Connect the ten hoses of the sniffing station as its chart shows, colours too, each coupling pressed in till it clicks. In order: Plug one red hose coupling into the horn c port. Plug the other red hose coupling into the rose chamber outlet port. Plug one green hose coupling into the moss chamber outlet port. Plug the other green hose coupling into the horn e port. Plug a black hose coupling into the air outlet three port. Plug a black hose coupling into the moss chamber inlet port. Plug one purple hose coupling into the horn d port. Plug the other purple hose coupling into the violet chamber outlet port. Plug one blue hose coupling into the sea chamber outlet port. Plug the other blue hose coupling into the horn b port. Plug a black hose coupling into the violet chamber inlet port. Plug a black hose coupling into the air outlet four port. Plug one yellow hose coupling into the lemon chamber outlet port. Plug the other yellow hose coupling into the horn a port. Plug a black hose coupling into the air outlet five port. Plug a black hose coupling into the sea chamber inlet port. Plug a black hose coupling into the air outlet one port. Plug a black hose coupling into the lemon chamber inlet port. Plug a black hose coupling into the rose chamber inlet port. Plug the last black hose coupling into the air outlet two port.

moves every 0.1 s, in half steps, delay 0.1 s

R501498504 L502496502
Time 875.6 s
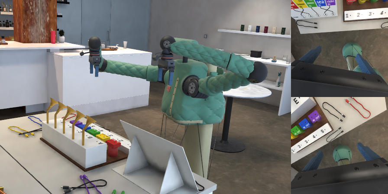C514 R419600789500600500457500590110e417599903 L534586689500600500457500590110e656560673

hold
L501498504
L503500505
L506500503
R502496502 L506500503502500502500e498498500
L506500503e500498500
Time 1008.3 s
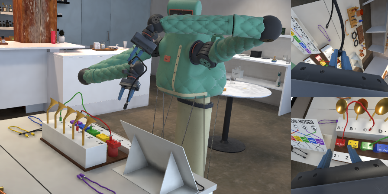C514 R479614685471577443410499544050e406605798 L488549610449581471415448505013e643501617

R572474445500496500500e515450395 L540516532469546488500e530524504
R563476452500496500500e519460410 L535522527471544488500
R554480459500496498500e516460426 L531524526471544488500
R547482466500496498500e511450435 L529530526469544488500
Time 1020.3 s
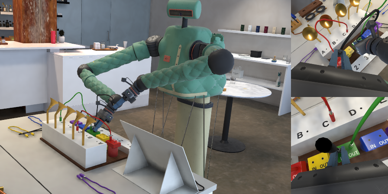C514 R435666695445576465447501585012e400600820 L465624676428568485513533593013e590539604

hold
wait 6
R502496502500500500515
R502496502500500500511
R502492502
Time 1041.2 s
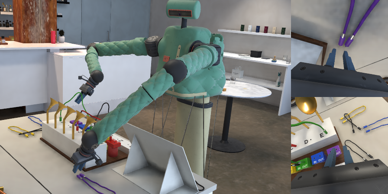C514 R397641750446576465447501585023e405567890 L428688609465588531435501424024e542557620

L504510499e497544508
L513506492e510544501
L522500485e519538497
L527498480e523536495
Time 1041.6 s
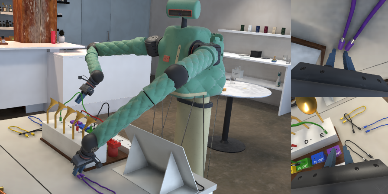C514 R397640750446576465447501585023e405567890 L428691608465588530435500424024e544562619

L527496480e519530497
L518498488e504526503
Le493522507
L501496504
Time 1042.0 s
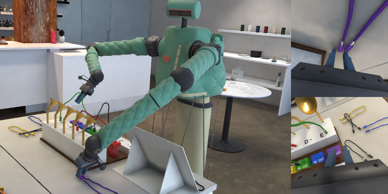C514 R398640750446576465447501585023e405567890 L433691605465588530435500424024e550565616

L503496508
L508496515
L516496518e504516501
L521496521e510520497
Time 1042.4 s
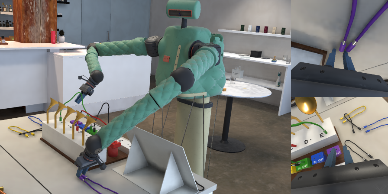C514 R397641750446576465447501585023e405567890 L433691606465588530435500424024e551564616

L522498519e508518499
L512498512e499518504
Le491520507
L498498498
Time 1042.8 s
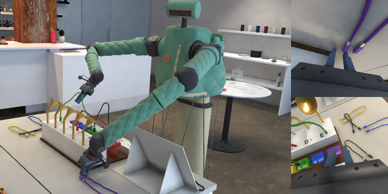C514 R398640750446576465447501585023e405567890 L436691610464588530436500424024e555564614

L493496491
hold
hold
hold
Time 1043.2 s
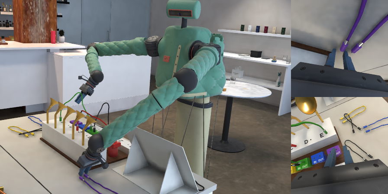C514 R397641750446576465447501585023e405567890 L435691609465588531435501424023e554565615

L506496497
L511498493498500502500
L516498490
L518498488
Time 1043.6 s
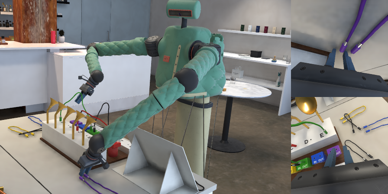C514 R397640750446576465447501585023e405567890 L436691608464588530435499424024e555565614

L518498488
L516500490500502500476
L509500491
hold
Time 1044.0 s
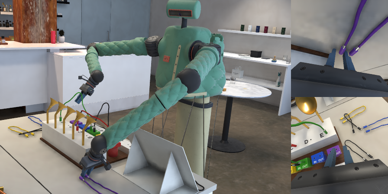C514 R397640750446576465447501585023e405567890 L439691606464588530435500424021e557565613

hold
hold
hold
hold
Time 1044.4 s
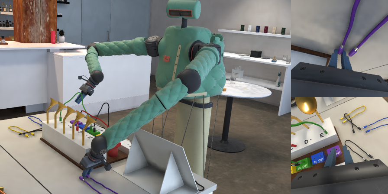C514 R397641750446576465447501585023e405567890 L439691605464588530435500424013e558566613

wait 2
L502494500
R504494501500498500500 L502488500
R504492501500496500500 L502474500
R506488503500492500527 L502462500
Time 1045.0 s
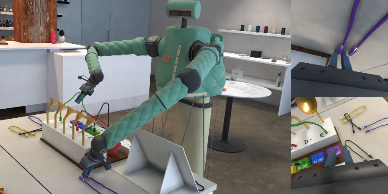C514 R397640750446577465446501584023e405567890 L439690605464588530435500424012e558565613

R506486503500490500500 L502448500498502502500
R506484503502488500500 L502440502495506503500
R506480501502486498500 L502428500493510505500
R508478501500482498500 L502418500491512505500e501456496
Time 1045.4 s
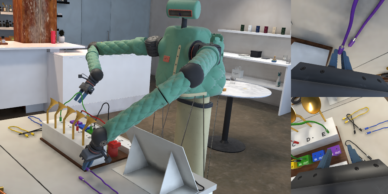C514 R398638750449577461440500580050e406565892 L439680605463588529433497426012e560558612

R508476503500480500500 L502408498489516507500
R508476503500480500500 L500396500487520508500
R508472503500478500500 L502392498484522510500
R508472503500478500500 L502392498484524510500e516446498
